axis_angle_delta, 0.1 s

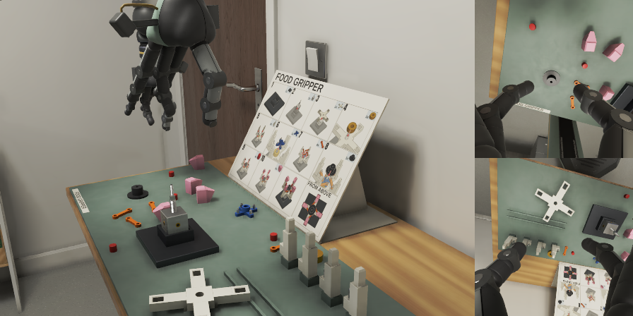R 399 -212 322, 0 -1 -100, -31 95 -1, 68, tips 0 -44 145, 23 100 132, 0 42 147, -23 100 132. L 500 295 179, -1 0 -100, 26 -96 -1, 48, tips 0 33 145, 23 -103 129, 0 -32 147, -23 -101 131. Base. Camera 172 -856 479, 40 86 -32, 90 -43 -4

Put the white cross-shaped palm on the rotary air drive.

right position: -0.1 0.0 -1.2; gripper: 6.9; thumb: 0.0 0.0 0.0; index: 0.0 0.4 -0.4; middle: 0.0 0.0 0.0; ring: 0.0 0.4 -0.4
left position: 0.0 0.0 0.0; gripper: 4.8; thumb: 0.0 0.1 0.0; index: 0.0 0.0 0.0; middle: 0.0 -0.1 0.0; ring: 0.0 -0.2 -0.2
base: 0.0 0.0 0.0
